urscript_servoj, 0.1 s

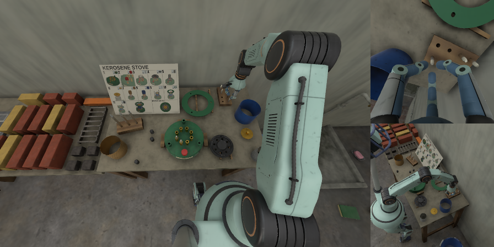R joints 8 48 78 1 48 -3, 580 -80 93, -1 0 -100, 100 -9 -1, 21, tips 0 -18 147, 16 9 146, -16 9 147. Torso joints 294. Base. Head 0 62. Camera 36 210 747, 46 0 -89, 0 -100 0
servoj([0.1333, 0.8312, 1.3680, 0.0234, 0.8345, -0.0601])
rq_move(218)
set_thumb([0.000, -0.018, 0.147])
set_index([0.016, 0.009, 0.146])
set_middle([-0.016, 0.009, 0.147])
set_torso([0.294])
set_base([0.000, 0.000, 0.0000])
set_head([0.0008, 1.0878])

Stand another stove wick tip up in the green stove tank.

servoj([0.1352, 0.8358, 1.3635, 0.0204, 0.8286, -0.0607])
set_middle([-0.016, 0.009, 0.146])
set_base([0.000, 0.000, -0.0001])
set_head([-0.0009, 1.0850])
